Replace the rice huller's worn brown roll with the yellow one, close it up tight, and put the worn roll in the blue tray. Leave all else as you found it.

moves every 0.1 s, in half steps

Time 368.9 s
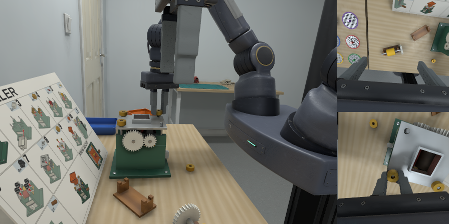C516 R494548418500600501418500442023e527436465 L502507323500600500485500599110e577426323

R502496500498436500500
R502498502
hold
hold
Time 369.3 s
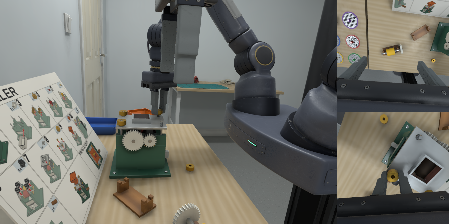C516 R494548418500600500431500428023e527437467 L502507323500600500485500599110e577426323

R502490500500506500500
R502480500500514500500
R504470502500524500500
R508468504500530500500
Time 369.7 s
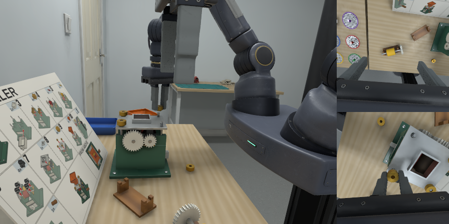C516 R495544418500600500422500437023e529435467 L502507323500600500485500599110e577426323

R516478509500532500500
R527494515502534500500
R533504521500536500500
R539510523500538500500
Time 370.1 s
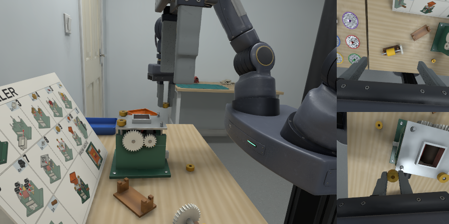C516 R500543422500600500408500460023e534432468 L502507323500600500485500599110e577426323

R539516523500536500500
R535522519500536500500
R529528517500538500500
R520530513500538500500
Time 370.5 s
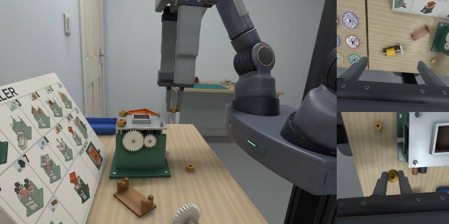C516 R506547425500600500401500483023e537430468 L502507323500600500485500599110e577426323

R518536509500538500500
R516540509500538500500
R516542509500538500500
R518540509500536500500
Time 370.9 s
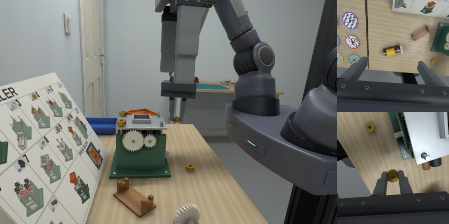C516 R510557427500600500401500515023e533432463 L502507323500600500485500599110e577426323

R516540509500536500500
R516538509500538500500
R514538507500536500500
R512538508500532500500
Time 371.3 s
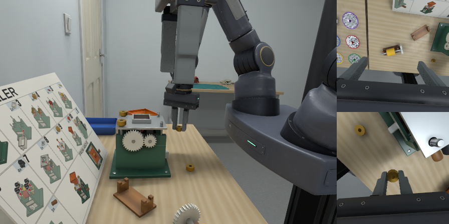C516 R513566429500600500409500541023e529434455 L502507323500600500485500599110e577426323

R508532506500526500500
R506524504500520500500
R506526504500522500500
R506534502500528500500
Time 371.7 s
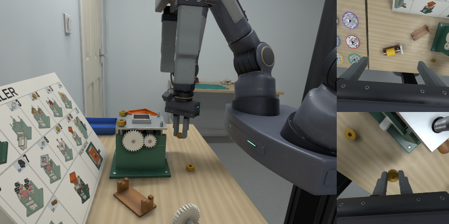C516 R514572430501600500417500556023e524437448 L502507323500600500485500599110e577426323

R504540502500534502500
R502544500500536502500
R502540500500534500500
R502536502500530500500
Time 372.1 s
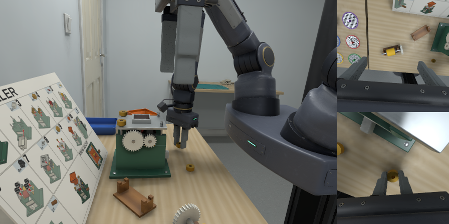C516 R514582430501600501435500576023e519444436 L502507323500600500485500599110e577426323

R502526502500522500500
R500518500500516500515
R500508500
R502502502
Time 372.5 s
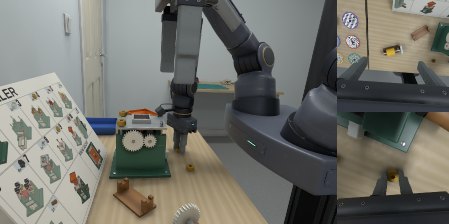C516 R514585430500600501442500582023e517448433 L502507323500600500485500599110e577426323

hold
hold
hold
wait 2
R502486500498506500500
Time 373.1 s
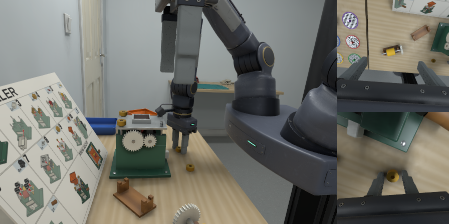C516 R514585430501600501442500582038e517448432 L502507323500600500485500599110e577426323

R502472500498514500500
R500458502500522500500
R496446500500528500500
R490438496500534500500
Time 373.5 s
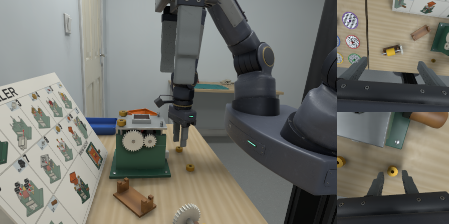C516 R514578430500600500453500588038e522441439 L502507323500600500485500599110e577426323

R484436495500536500500
R478432493500538500500
R478432493500538500500
R480434493500536500500
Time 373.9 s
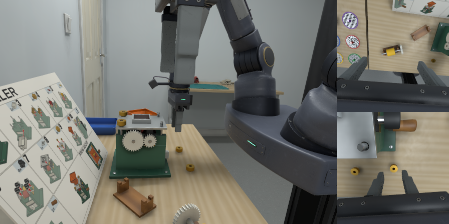C516 R509562428500600500482500598038e533431448 L502507323500600500485500599110e577426323

R480436495500536500500
R474438493500538500500
R472444491500536500500
R466452489502538500500
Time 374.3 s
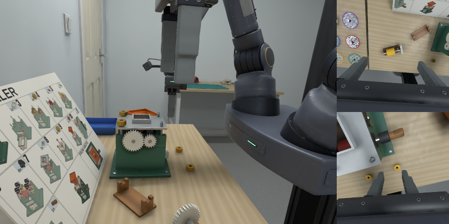C516 R504549426500600500509500600038e542427452 L502507323500600500485500599110e577426323

R459464485502536500500
R449474484500538502500
R443484482500538502500
R441490482500536500500
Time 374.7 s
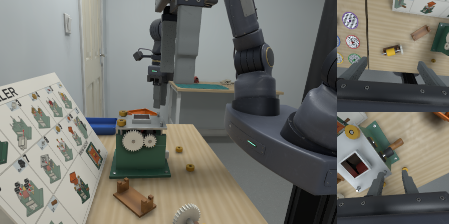C516 R493543423500600500537500593038e541427448 L502507323500600500485500599110e577426323

R437492480500536500500
R435494480500536500500
R435496478500536502500
R435494478498536502500
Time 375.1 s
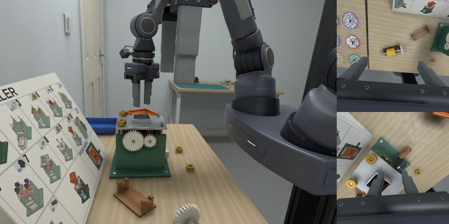C516 R479542418500600501560499580038e534432440 L502507323500600500485500599110e577426323

R439494480498536502500
R451498486500530500500
R466504489500526500500
R482520495500524500500
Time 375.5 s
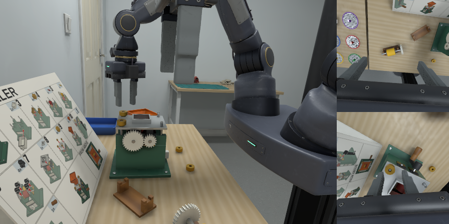C516 R468542414500600500577500564038e528437435 L502507323500600500485500599110e577426323

R496536500500522502500
R500536502500518502500
R502528502500514502500
R502514500500508500500
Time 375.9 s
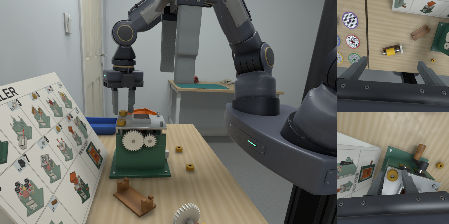C516 R467549414500600500585500552038e525440431 L502507323500600500485500599110e577426323

hold
hold
R502498502498500500474
hold
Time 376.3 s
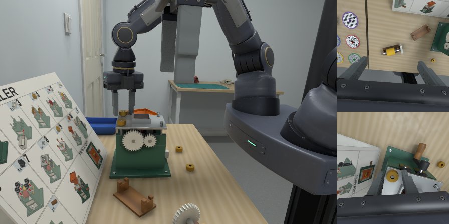C516 R467550414500600500586500551038e525441431 L502507323500600500485500599110e577426323

hold
hold
hold
hold
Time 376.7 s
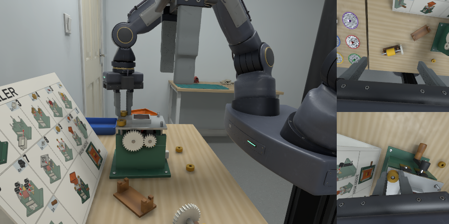C516 R467550414500600500586500551023e525440432 L502507323500600500485500599110e577426323

hold
hold
R502498502500456500500
R502498502500412500500
R502498502500394500500
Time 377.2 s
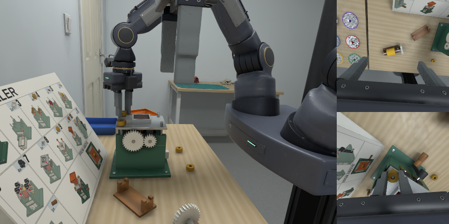C516 R467550414500600500559500581023e524440435 L502507323500600500485500599110e577426323

R502498502500392500500
R502498502500392500500
R502498502500394500500
R502498502500394500500
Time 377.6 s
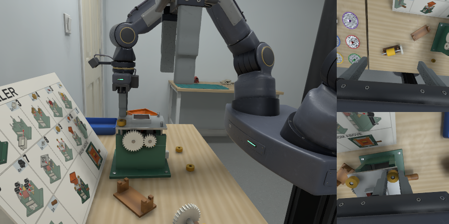C516 R467550414500600500483500599023e521441443 L502507323500600500485500599110e577426323

R502498502500394500500
R502498502500394500500
R502498502500396500500
R502498502500392500500
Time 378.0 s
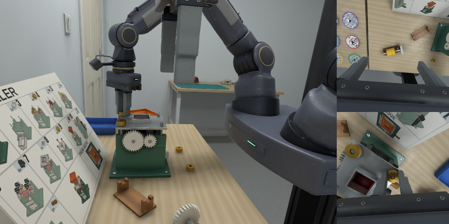C516 R467550414501600500418500557023e518443450 L502507323500600500485500599110e577426323

R502498502500394500500
R502498502500394500500
R502498502500394500500
R502498502500392500500
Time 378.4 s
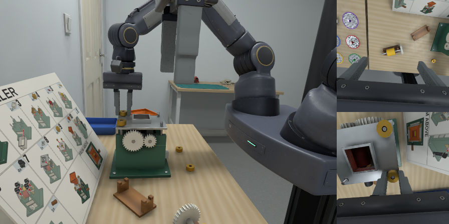C516 R467550414500600500402501482023e515445456 L502507323500600500485500599110e577426323

R502498502500394500500
R502498502500394500500
R502498502500396500500
R502498502500396500500
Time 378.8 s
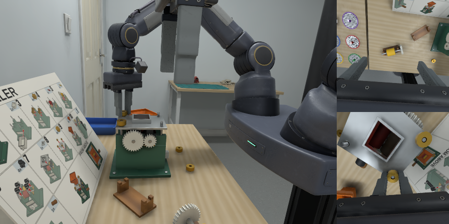C516 R467549414500600500443500418023e513449462 L502507323500600500485500599110e577426323

R502498502500392500500
R502498502500394500500
R502498502500402500513
R502498502500446500500
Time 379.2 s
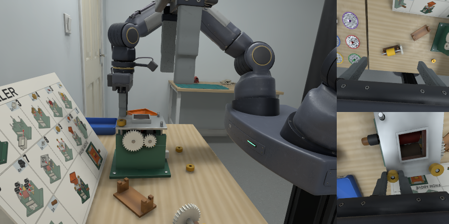C516 R467549414500600500511500401023e511452467 L502507323500600500485500599110e577426323

R502498502500496500500
R502498502500552500500
R502498500500594500500
R502498498500610500500
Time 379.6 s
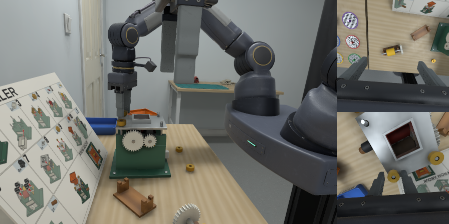C516 R467549414500600500467500406036e512451465 L502507323500600500485500599110e577426323

R502500500500614500500
R502500502500612500500
R502498500500614502500
R502498500500612502500
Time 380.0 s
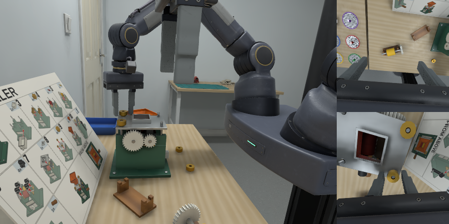C516 R467549414500600500408500460036e514447459 L502507323500600500485500599110e577426323

R502498500500610500500
R502498502500614500500
R502498502500612500500
R502500502500612500500
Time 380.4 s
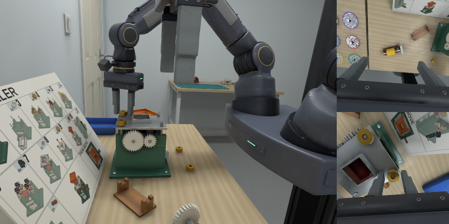C516 R467549414500600500409500541036e517444453 L502507323500600500485500599110e577426323

R502500500500614500500
R502498500500614500500
R502498502500612500500
R502498502500612500500
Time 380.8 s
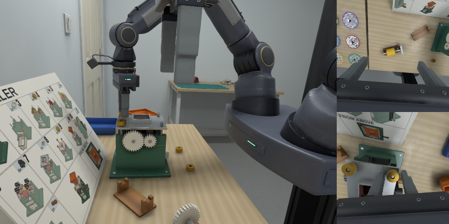C516 R467549414501600500471500596036e520442446 L502507323500600500485500599110e577426323

R502498502500612502500
R500498500500612502500
R502500500498612500500
R502500502498610500500
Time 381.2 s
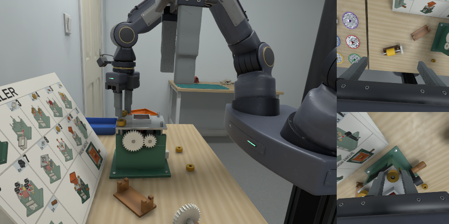C516 R467549414500600500551500586036e523440438 L502507323500600500485500599110e577426323

R502500502500614500500
R502498502500612500500
R502498502500614500500
R502498502500610500500e514508449
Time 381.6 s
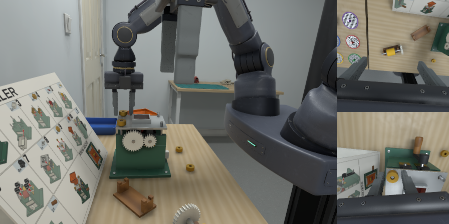C516 R467549414500600500595500530036e526441429 L502507323500600500485500599110e577426323

R502498502500612500500
R502500500500612500500
R502500502500606500476
R502498502500558502500
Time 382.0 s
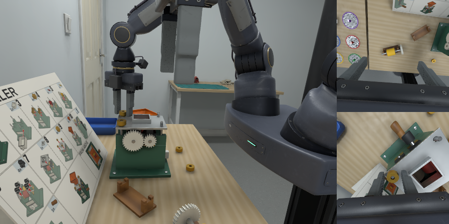C516 R467549414500600500584500446036e529443419 L502507323500600500485500599110e577426323

R502498502500504502500
R502498502500448500500
R502500502500408498500
R502500500500390500500
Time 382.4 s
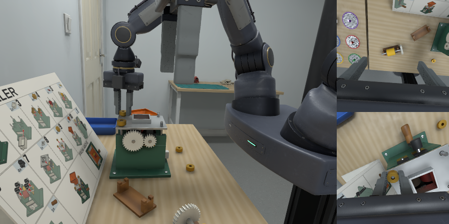C516 R467549414500600500597500478024e528442423 L502507323500600500485500599110e577426323

R502500500500388500500
R502500500500388500500
R504500500500386498500
R504500500500386498500
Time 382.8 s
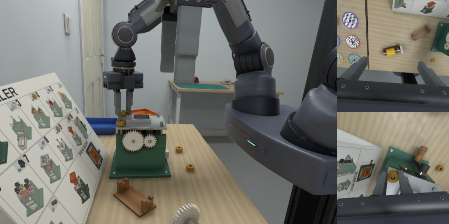C516 R467549414500600500582500558024e525440432 L502507323500600500485500599110e577426323

R504500502500388500500
R504500502500388500500
R502500502500388498500
R502500502500386498500
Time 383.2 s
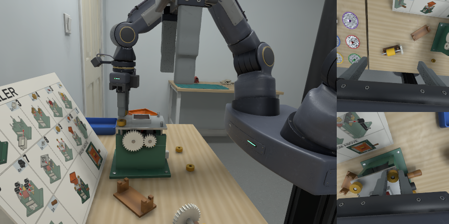C516 R467549414500600500502500600023e522440440 L502507323500600500485500599110e577426323

R502500502500388500500
R502500502500388500500
R502500502500390500500
R502500502500386500500
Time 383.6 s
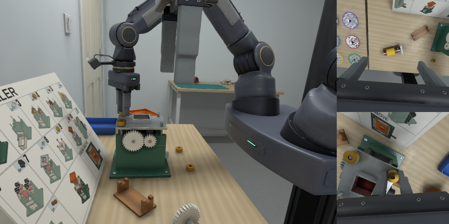C516 R467549414500600500427500568023e519442448 L502507323500600500485500599110e577426323

R502500502502386500500
R502500502500388500500
R502500502500388500500
R502500502500386500500
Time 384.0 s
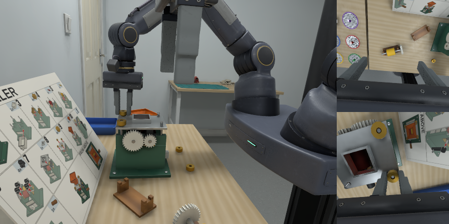C516 R467549414500600500400500492023e516445455 L502507323500600500485500599110e577426323

R502500502500386500500
R502500502500386500500
R502498502500386500500
R502498502500386500500
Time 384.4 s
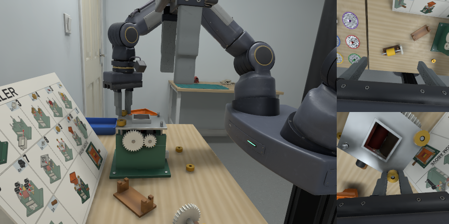C516 R467549414500600500439500420023e513448461 L502507323500600500485500599110e577426323

R502498502500388500500
R502500502500388500500
R502500502500394500500
R502500502500432500500
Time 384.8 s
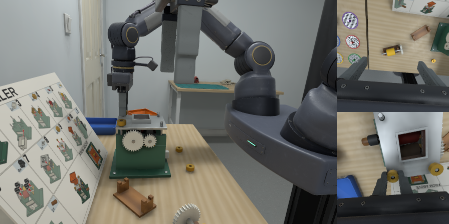C516 R467549414500600500512500401023e511452466 L502507323500600500485500599110e577426323

hold
hold
hold
R502500502500508500513
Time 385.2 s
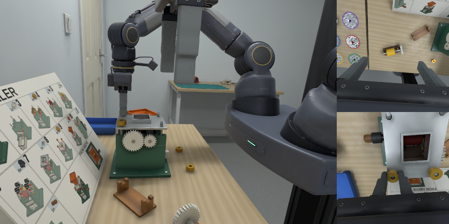C516 R467549414500600500517500401023e511452467 L502507323500600500485500599110e577426323

R502500502500520500500
R502500502500556500500
R502500502500592500500
R502496498500610502500
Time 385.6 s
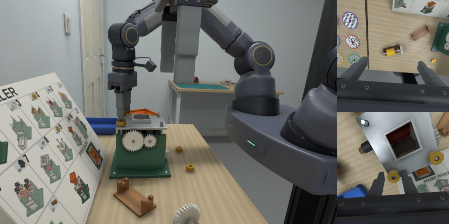C516 R467549414501600500478500403036e512451465 L502507323500600500485500599110e577426323

R502496498500614502500
R502498500500614500500
R502500502500612500500
R500498502500610500500
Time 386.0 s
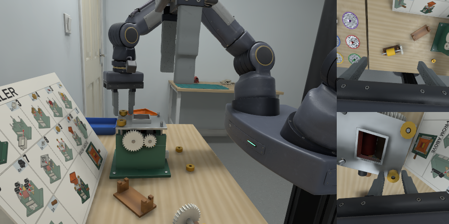C516 R467549414500600500412500452036e515447459 L502507323500600500485500599110e577426323

R502498500500612500500
R502498500500614500500
R502498500500614500500
R502498502500612500500
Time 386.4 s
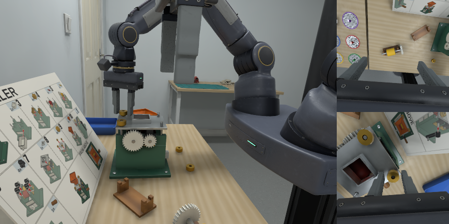C516 R467549414500600500409500542036e517444452 L502507323500600500485500599110e577426323

R502500502500614500500
R502500502500614502500
R502500500500614502500
R502498500500614500500
